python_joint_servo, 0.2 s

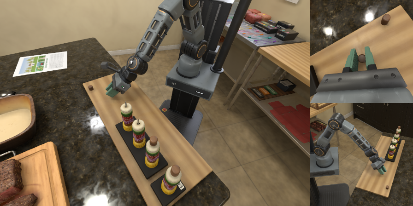R joints 21 24 115 -94 20 -66, 528 -252 56, 47 -55 -69, -76 -65 0, 21. Torso joints 495. Base. Camera 908 151 552, -62 -27 -74, -45 89 5
arm.servo_j([0.374, 0.416, 2.006, -1.632, 0.343, -1.157])
arm.gripper.move(0.021)
torso.move(0.495)
base.move(0.000, 0.000, 0.000)

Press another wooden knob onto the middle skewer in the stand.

arm.servo_j([0.328, 0.345, 1.993, -1.366, 0.358, -1.428])
arm.gripper.move(0.000)
